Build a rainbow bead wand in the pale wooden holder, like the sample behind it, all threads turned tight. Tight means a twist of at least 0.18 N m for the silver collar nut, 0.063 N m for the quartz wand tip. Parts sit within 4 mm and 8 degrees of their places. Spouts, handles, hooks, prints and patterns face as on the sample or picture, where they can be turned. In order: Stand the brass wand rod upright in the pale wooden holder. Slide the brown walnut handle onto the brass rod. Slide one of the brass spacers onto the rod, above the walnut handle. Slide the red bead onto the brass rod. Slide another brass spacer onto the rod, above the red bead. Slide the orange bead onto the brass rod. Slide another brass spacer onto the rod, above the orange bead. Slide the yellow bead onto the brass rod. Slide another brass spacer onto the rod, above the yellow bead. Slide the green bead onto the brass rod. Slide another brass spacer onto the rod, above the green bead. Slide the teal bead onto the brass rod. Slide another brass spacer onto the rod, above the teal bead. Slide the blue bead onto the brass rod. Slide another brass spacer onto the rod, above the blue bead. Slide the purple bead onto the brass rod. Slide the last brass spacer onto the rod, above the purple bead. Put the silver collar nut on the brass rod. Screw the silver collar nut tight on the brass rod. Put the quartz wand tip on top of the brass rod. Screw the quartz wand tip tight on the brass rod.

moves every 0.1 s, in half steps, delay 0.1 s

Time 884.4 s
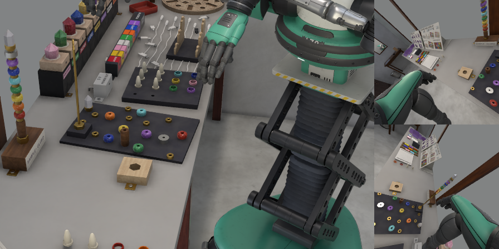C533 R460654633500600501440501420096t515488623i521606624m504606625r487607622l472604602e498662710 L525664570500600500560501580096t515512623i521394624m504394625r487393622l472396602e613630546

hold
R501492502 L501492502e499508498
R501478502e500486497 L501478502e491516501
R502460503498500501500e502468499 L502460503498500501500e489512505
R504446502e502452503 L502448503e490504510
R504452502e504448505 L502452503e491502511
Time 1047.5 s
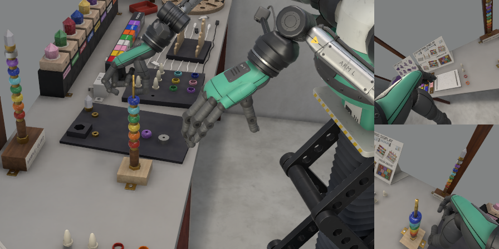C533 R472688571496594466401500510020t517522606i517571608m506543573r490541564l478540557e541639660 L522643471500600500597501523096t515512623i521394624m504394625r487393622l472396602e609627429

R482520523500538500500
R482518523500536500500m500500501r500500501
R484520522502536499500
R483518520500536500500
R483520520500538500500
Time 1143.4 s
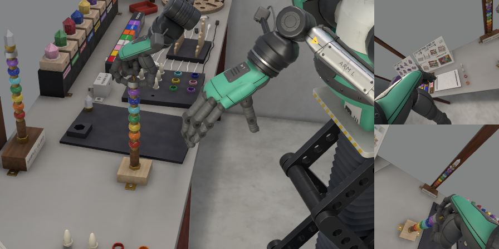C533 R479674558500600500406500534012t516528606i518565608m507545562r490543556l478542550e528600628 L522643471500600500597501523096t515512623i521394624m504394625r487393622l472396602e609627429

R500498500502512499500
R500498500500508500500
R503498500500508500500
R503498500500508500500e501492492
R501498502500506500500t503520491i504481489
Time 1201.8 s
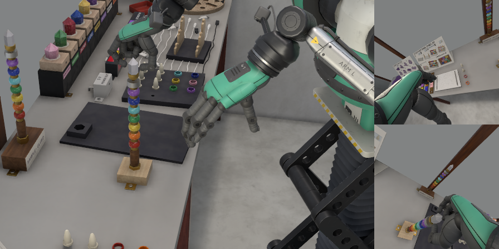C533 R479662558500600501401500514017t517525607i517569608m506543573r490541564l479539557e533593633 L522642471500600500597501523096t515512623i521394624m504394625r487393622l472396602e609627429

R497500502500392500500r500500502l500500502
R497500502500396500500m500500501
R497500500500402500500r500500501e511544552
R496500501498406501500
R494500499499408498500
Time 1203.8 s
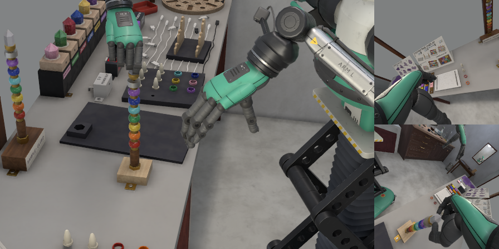C533 R478662557501600500525500403011t517529607i517565608m506544574r490540566l479539559e526622638 L522642471500600500597500523096t515512623i521394624m504394625r487393622l472396602e609628429

Rt501502500i501495500
Ri501495500
R499500498500512500500t500501498i500498498
R500500500500528500500t500505497i501495497m500500497r500500497l500501498
R500500503501556502500t500509496i501492495l501500497
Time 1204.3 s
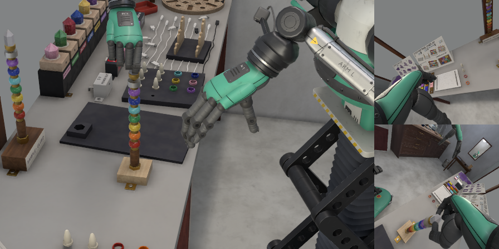C533 R478662558501600500513500401007t517530606i518561608m506544573r490540565l478539559e528621642 L522643471500600500597500523096t515512623i521394624m504394625r487393622l472396602e609627429

R501498504500584503500t501508497i501492496m500500497r500500497l501501497e533476552
R502498503498598501500t501509496i502490495m500500497r500500497l501501498
R503498500497600500500m500500497r500500497l501501498
R502500499498598501500m500500497r500500497l500500498e518458511
R502500499498598501500
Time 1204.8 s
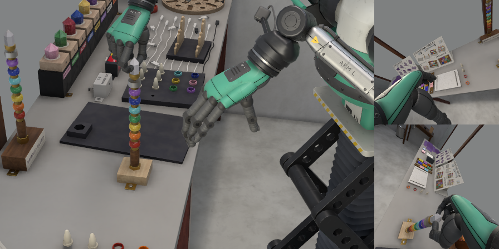C533 R478662558501600500444500417006t518531606i519561608m506544569r490540561l479540555e534615650 L522642471500600500597501523096t515512623i521394624m504394625r487393622l472396602e609627429

R502500499500600500500m500500497r500501497l500500498
R502500499500604500500
R500500500500606500500m500500497r500501498l500501498e474464437
R503500500500608500500
R502500499502608499500m500501498r499501499
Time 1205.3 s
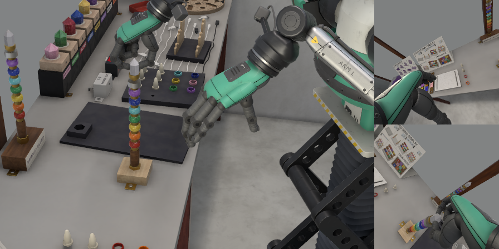C533 R479662558500600499400500493006t518531606i519561608m506544564r490541557l479541552e532606643 L522642471500600499597501523096t515512623i521394624m504394625r487393622l472396602e609627429

R503500498502608499500e468480399
R503500498502608499500
R503500498502608499500r500501499l500501499e480492398
R505502496500608497500e492480394
R503502498500608497500e502472392
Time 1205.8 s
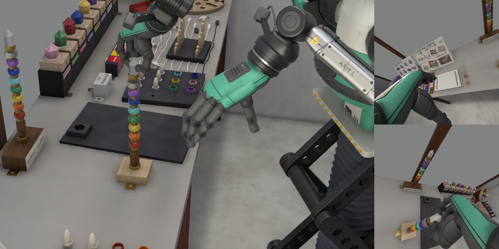C533 R479662558499600499437500577007t518531606i519561608m506545563r490542556l478542551e526602620 L522643471500600499597501523096t515512623i521394624m504394625r487393622l472396602e609627429

R502500496502594499500e507482411
R502500496502554499500
hold
hold
hold
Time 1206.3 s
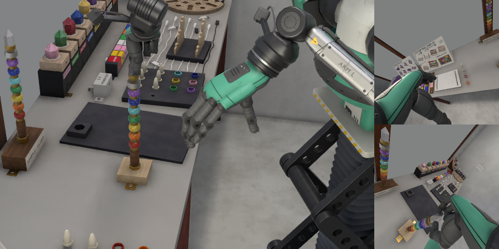C533 R479662558500600501484499599007t518531607i519561608m506545563r490543556l478542551e527598603 L522643471500600500597501523096t515512623i521394624m504394625r487393622l472396602e609627429

hold
hold
R500500500500498500500t500505497i501493497
R500500500500494500500t500501499i500498499
R500500500500492500500t500499500i500501500
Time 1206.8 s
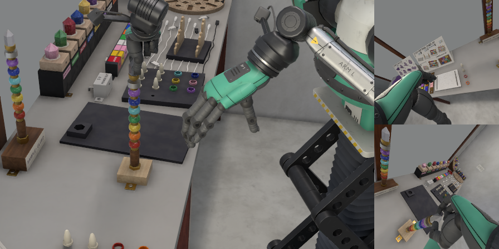C533 R479662558500600501483499599007t518531607i519561608m506545563r490543556l478542551e527598603 L522643471500600500597501523096t515512623i521394624m504394625r487393622l472396602e609627429

R500500500499492498500t500498500i500502500
R500500500500482500500t500497500i500502500
R498498501500464500500t500497501i500502500
R500498503500434500500t499495501i499506500m500499503r500499502l500499501e511478549
R498498504500408500500t499496500m500500506r500497503l501497503
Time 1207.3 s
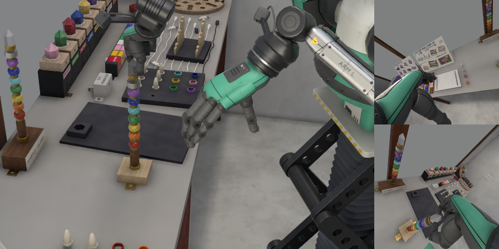C533 R479662558500600500456500590013t518527607i518566608m506544564r490542556l478542551e528596609 L522643471500600500597500523096t515512623i521394624m504394625r487393622l472396602e609627429

R500498503500396500500t499498499m500500506r500498506l500499504e519480587
R500498503500392500500m500500506r500499504l500499503
R498498504500392500500m500499505r500500503l501499505e524502601
R497500502500392500500m500499504r500500502
R497498500498392501500r500500502l501500504
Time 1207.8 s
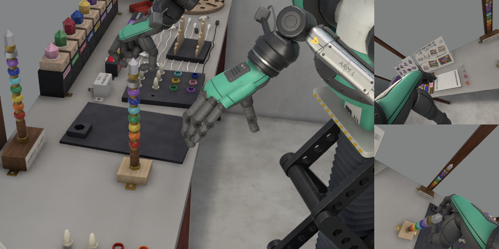C533 R479662558501600501403500525017t517525606i518569608m506543572r490540562l479539557e531594628 L522643471500600500597501523096t515512623i521394624m504394625r487393622l472396602e609627429

R497500500498392501500r500500502l500500502e525536586
R497500502500396500500r500500502
R498500501500400500500r500500502
R497500500500406500500
R494500499499410498500
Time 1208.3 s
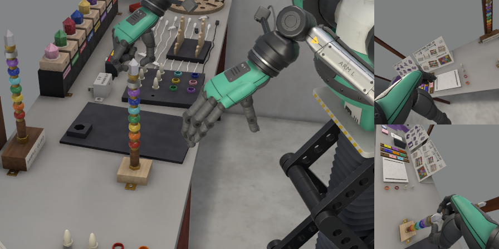C533 R479662558500600501422501437017t517525606i518569608m506543574r490540565l479539560e536603648 L522642471500600500597501523096t515512623i521394624m504394625r487393622l472396602e609628429

R496500498499408498500e481566504
R497500500499402498500
R498502501500398500500
R499500498500394500500
R500500497500408500500
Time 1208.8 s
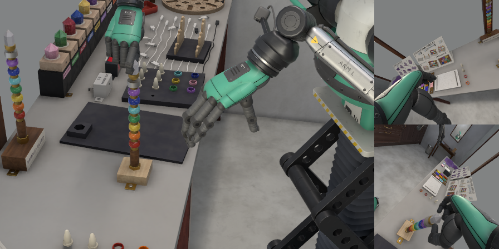C533 R478662558500600501497501400017t517525606i518569608m506543574r490540566l479539560e531617646 L522643471500600499597501523096t515512623i521394624m504394625r487393622l472396602e609627429

R502500496498446501500
R502500499
R502498503500498500500
hold
R500500500
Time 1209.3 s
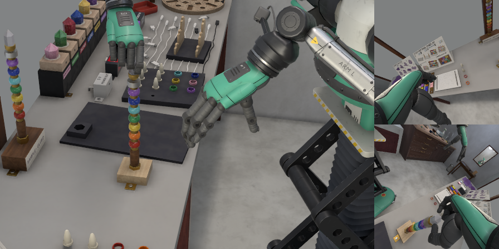C533 R478662558500600500530500405017t517525606i518569608m506543574r490540566l479539560e526620638 L522642471500600500597501523096t515512623i521394624m504394625r487393622l472396602e609627429

R499502498500504500500t500504500i500495500
R500502500500514500500t500505500
R501500502500520500500i500495500
R502498503500514500500i501495500
R503500500i501495500
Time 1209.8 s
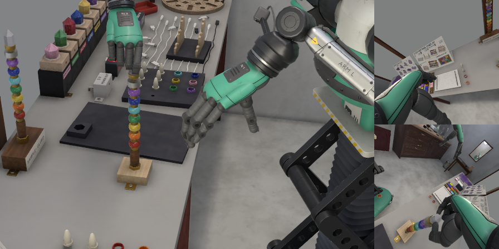C533 R478662558500600500521500402010t517529606i518564608m506543574r490540566l479539560e527620640 L522643471500600500597500523096t515512623i521394624m504394625r487393622l472396602e609627429

Rt501502500i501495500
Rt501500499i500498498
R500500500t501507497i501493496m500500498r500501498l500501498
R501500502500506500500t501514493i502488492m500500497r500500497l501500497
R501498502500522500500t502516493i503486492m500500497r500500497l501500497
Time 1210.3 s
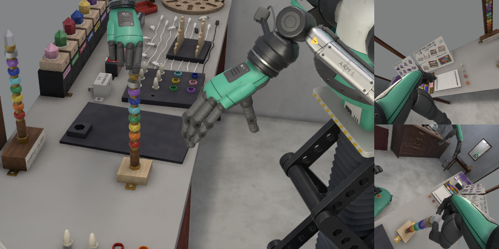C533 R478662558500600500520500402007t518530606i518561607m506543573r490540565l478539558e527620641 L522643471500600500597500523096t515512623i521394624m504394625r487393622l472396602e609627429

R501498502500544500500t502516492i504483491m500500497r500500497l501501497e517486530
R500500503500572500500t502517492m500500497r500500497l501500498
R500500503500594500500m500500497r500500497l500500498
R501500502500600500500t502517491i504482490m500500497r500500497l500500498e531458532
R503500500498598501500
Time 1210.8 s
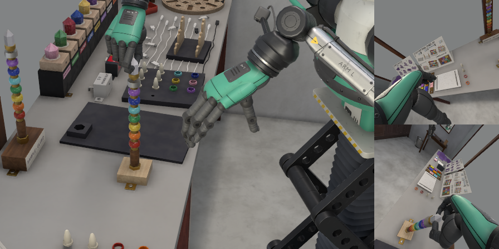C533 R478662558501600501463501407006t518531607i518561608m506543568r490540560l479539554e533617649 L522642471500600500597501523096t515512623i521394624m504394625r487393622l472396602e609628429

R502500499498596501500m500500497r500501498l500501498
R502500499500596500500
R502500499500600500500
R502500499500608500500t501517490m500501498r499501499l500501499e479460444
R502500499501614502500
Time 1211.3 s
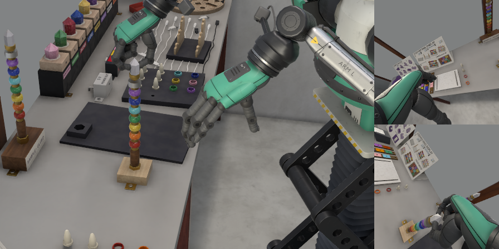C533 R479662558501600499405501468006t518531607i518561609m506543564r490541558l479541552e534607647 L522643471500600500597501523096t515512623i521394624m504394625r487393622l472396602e609628429

R502500499503618500500e468462402
R503502498502618499500m500501499r500501499
R503502498502618499500
R503500498502606499500e477500401
R503500498502578499500
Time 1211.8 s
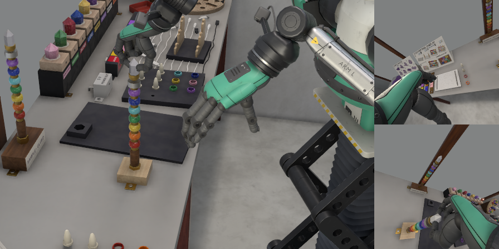C533 R479662558500600499424500565007t518531607i518561609m506545562r490542556l478541551e527600624 L522643471500600500597501523096t515512623i521394624m504394625r487393622l472396602e609627429

R503502498502552499500
R502502499502540499500e499496461
R502502499500538497500e503488460
R502502499499538498500
R500502497500536500500e502494466
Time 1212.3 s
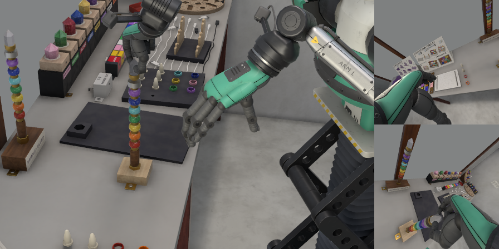C533 R479662558500600500460500592007t518531607i518561609m506545562r490542556l478541551e526599610 L522642471499600499597501523096t515512623i521394624m504394625r487393622l472396602e609627429

R500502497500536500500e504492465
R500500497500532500500
R502500499499518498500
hold
hold
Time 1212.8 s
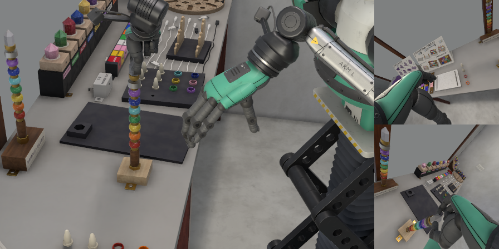C533 R480662558500600500484500599007t518531607i518561609m506545562r490542556l478541551e526599604 L522643471500600500597501523096t515512623i521394624m504394625r487393622l472396602e609627429

R500502500500496500500t500515493i503485491r500501499
R500502500500494500500t500506497i501493497
R500502500500494500500t500499500i499500500r500499500
R500500500500492500500i498501500r500499500
R498500501500480500500t500498500i499502500
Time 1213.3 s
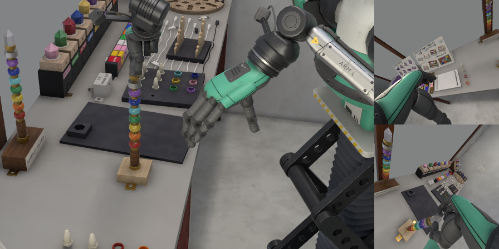C533 R480662558500600500481500598008t518530607i518561609m506545562r490542556l478541551e527599604 L522643471500600500597501523096t515512623i521394624m504394625r487393622l472396602e609627429

R498500501500464500500t500497500i500502500
R500500503500436500500t500495501i500505500m500500501r500500501e511478549
R500498503500410500500t499494499i499508499m500499505r500500503l500499504
R500498503500396500500t499497499i499506499m500499506r500499504l500499503
R500498503500394500500t500500499m500500506r500499507l501497504e520492592
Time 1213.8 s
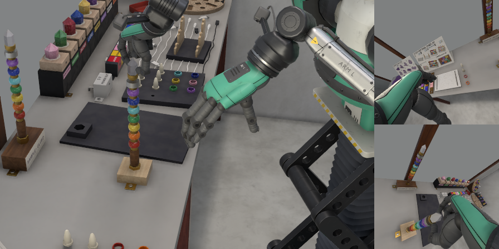C533 R479662558500600500427500568018t517524606i517570608m506544567r490541559l478540554e529595618 L522643471500600500597501523096t515512623i521394624m504394625r487393622l472396602e609627429

R498498504500394500500t500501500i500499500m500500506r500499505l501499504
R497498502500396500500i500499500m500500505r500500504l501499504e525512595
R498500501500396500500m500499504r500500502
R498500501500394500500r500500502l500500502
R498500501498396501500e522540571
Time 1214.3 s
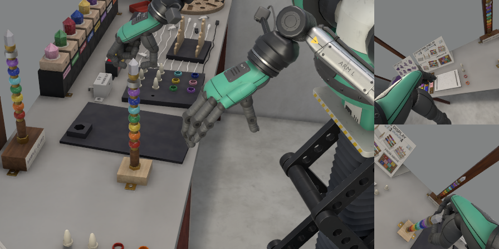C533 R479662558501600501401501490017t517525606i517569608m506544573r490541565l479539559e533597637 L522642471500600500597501523096t515512623i521394624m504394625r487393622l472396602e609627429

R496498501498400501500
R496500501500404500500
R496500501500406500500
R496500498499406498500e482566506
R497500500499402498500
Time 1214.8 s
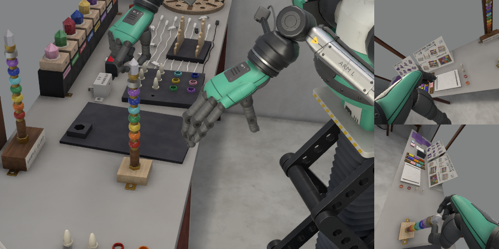C533 R478662558500600501444501417017t517525606i517569608m506543574r490541566l479539560e536608650 L522642471499600500597501523096t515512623i521394624m504394625r487393622l472396602e609627429

R498502501500398500500
R502502499500396500500
R502500496500416500500
R502500496499456498500
R502500499500486500500
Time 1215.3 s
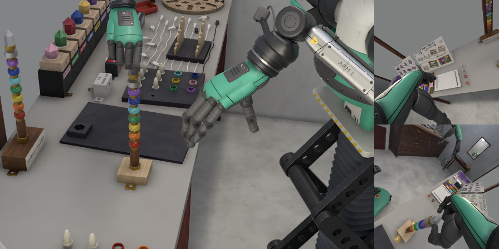C533 R478662557500600500521500402017t517525606i517569608m506543574r490541566l479539560e528620641 L522643471500600500597500523096t515512623i521394624m504394625r487393622l472396602e609627429

hold
hold
R500500500500506500500t501505500i501495500
R500502497500510500500
Ri500495500
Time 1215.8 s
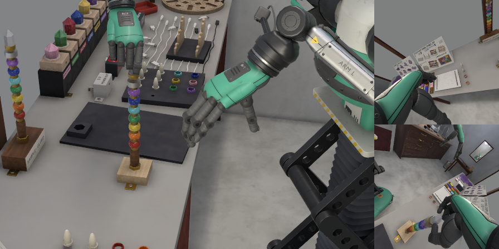C533 R478662557500600500520500402012t518528607i518566608m506543574r490541566l479539560e527620640 L522643471500600500597501523096t515512623i521394624m504394625r487393622l472396602e609627429

R500500500t499498500i500495500
R500498500500502500500t499496500i500495500
Ri501495500
Ri501495500
R500500500500502500500i501495500
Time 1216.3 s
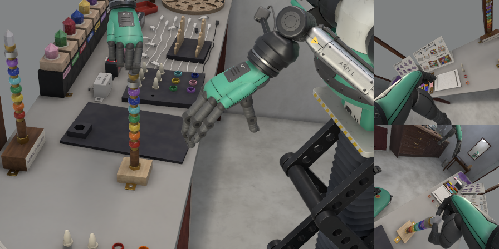C533 R478662557500600500519500402011t517525607i518559608m506543574r490541566l479539560e527620641 L522643471500600500597501523096t515512623i521394624m504394625r487393622l472396602e609627429

R498500501500516500500i500499500
R500500503500530500500t501507498i501495497m500500499r500500499l500500499
R500498503500540500500t502514495i502490493m500500497r500500497l501500497
R501498502500546500500t502517493i503485490
R501500502498548501500i503484489m500500497r500500497l501501497e518482529
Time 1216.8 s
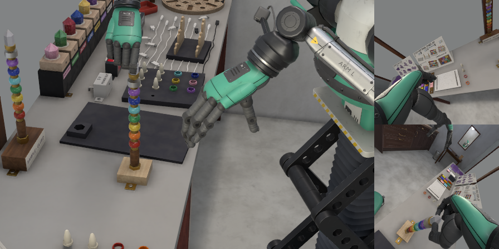C533 R478662557500600500492500400007t518529607i519559609m506543572r490540564l479539557e530619646 L522643471500600500597501523096t515512623i521394624m504394625r487393622l472396602e609627429

R501500502498546501500t501516492i503481488m500500497r500500497l501500497
R501500502500546500500m500500497r500500497l500500498
R500500500500546500500m500500497r500500497l500500498
R500500500500548500500
R500500500500548500500m500500497r500501497l500501498e510480507
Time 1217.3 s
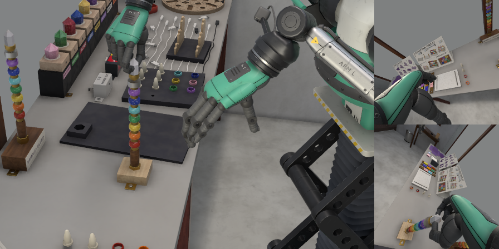C533 R478662558500600500456500410006t518530608i519559609m507543567r490540560l479539554e534615650 L522643471500600500597500523096t515512623i521394624m504394625r487393622l472396602e609627429

R503500500500546500500
R503500500499546498500m500500497l500501498
R500500500499548498500m500501498r499501498e501476492
R500502500500548500500
R503500500500546500500
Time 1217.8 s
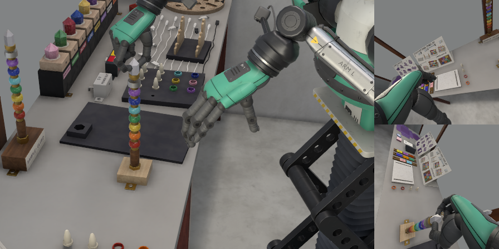C533 R478662558500600500420500440007t517530608i519559609m507544563r490542556l478541551e535609649 L522642471500600500597501523096t515512623i521394624m504394625r487393622l472396602e609627429

R503500500500546500500t501515491m500501499r500501499l500501500
R500502500500548500500
R500502500500546500500
R500500500500492500500
hold
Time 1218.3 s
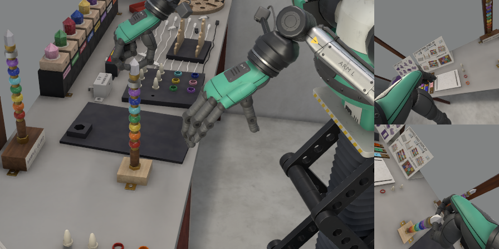C533 R479662558500600500407500464007t517530608i519559609m507545563r490543556l478542551e534607646 L522643471500600500597501523096t515512623i521394624m504394625r487393622l472396602e609627429

R500500503
hold
hold
R502500499500508500500
R500500500500516500500
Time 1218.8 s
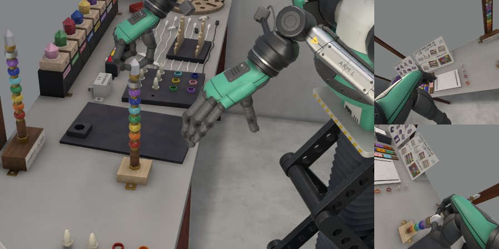C533 R478662558500600500409500458007t518530608i519559609m507545563r490543556l478542551e534608648 L522643471500600500597501523096t515512623i521394624m504394625r487393622l472396602e609627429

R500500500500518500500
R500500500499518498500
R500500500500518500500e497488490
R500500500500518500500
R502500499500516500500
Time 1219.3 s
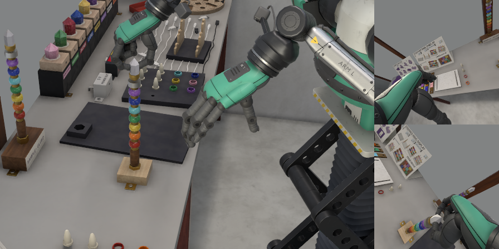C533 R478662558500600500404500474007t517530608i519560609m507545563r490543556l478542551e533606645 L522642471500600500597501523096t515512623i521394624m504394625r487393622l472396602e609627429

R503500500500516500500
R501500502502514499500
R501500502502510499500
R500500500500506500500
R500500500500498500500
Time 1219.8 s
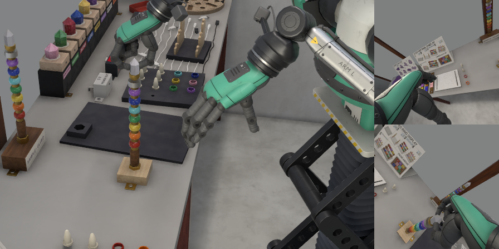C533 R478662558499600500401499485007t515530608i519560609m507545563r490543556l478542551e532605643 L522643471500600500597500523096t515512623i521394624m504394625r487393622l472396602e609627429

hold
hold
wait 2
R503498500500498500500t502509496i502488494
R503498500500494500500t500501500i500499500
R500496500500494500500t500499500i500501500
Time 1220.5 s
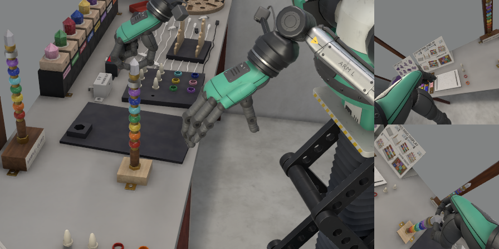C533 R478662558499600500402499482007t516530608i519560610m507545563r490543556l478542551e533605644 L522643471500600500597501523096t515512623i521394624m504394625r487393622l472396602e609627429

R500498500500494500500t499498500i499502500
R500498500t500497500i500502499
R500494500t500497500i500502499
R500480500t500493500i499509498m500499504r500498502l500499501
R503462500500498500500t500489499i498513498m500499506r500498506l500499503
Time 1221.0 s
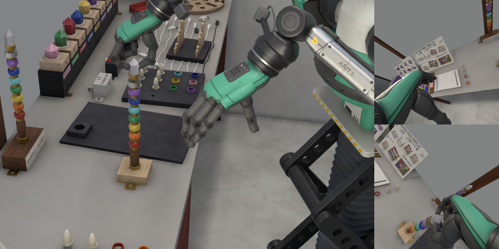C533 R479662558499600500402499478012t515527608i519563609m507545563r490543556l478542551e533605644 L522643471500600500597501523096t515512623i521394624m504394625r487393622l472396602e609627429

R515442507502494499500t499489500i497513499m500500506r500500505l501497504
R529434513500490500500t500495499i498507500m500500506r500500503l501499505
R554446523500478500500t501499499m500499505r500500502e535492544
R574468533500468500500m500499504r500500502l500500503e547502560
R584480537502462499500r500500502
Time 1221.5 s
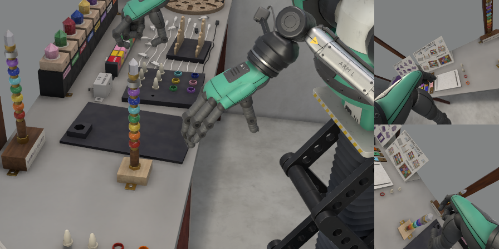C533 R486648562499600500406499467029t516516607i516577608m507544572r490541562l478540557e540603653 L522643471500600500597500523096t515512623i521394624m504394625r487393622l472396602e609627429

R586484536500462497500r500500502l500500502
R570488528500468497500m500500501r500500502
R549492519502478499500r500500502
R524496509502488499500
Rr500499501
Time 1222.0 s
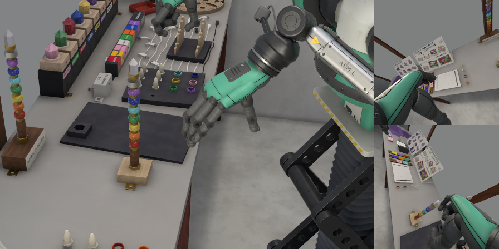C533 R503645569499600500417500444029t516516607i516577608m507543574r490541565l478539559e548608664 L522642471500600500597501523096t515512623i521394624m504394625r487393622l472396602e609627429

R500500500499500498500
hold
hold
hold
hold
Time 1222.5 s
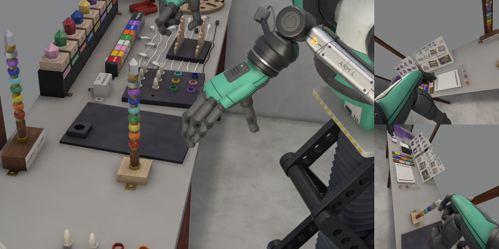C533 R504645569500600500418500443029t516516607i516577608m506543574r490540566l478539559e549608664 L522643471500600500597501523096t515512623i521394624m504394625r487393622l472396602e609627429

hold
hold
hold
hold
hold
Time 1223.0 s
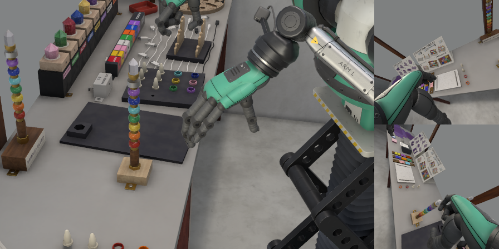C533 R504645569500600500418500443029t516516607i516577608m506543574r490540566l478539559e549608664 L522643471500600500597501523096t515512623i521394624m504394625r487393622l472396602e609627429

done
